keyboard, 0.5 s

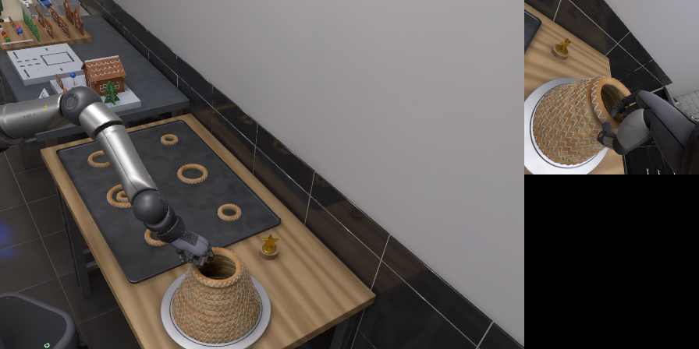R -83 861 781, 0 100 0, 100 0 -9, 5, tips 15 26 91, 15 49 92, 6 38 53, -8 35 47. Base. Camera 1022, 5 60 80, 100 -9 0

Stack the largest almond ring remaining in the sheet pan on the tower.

> d1 f4 w6 e4 x5
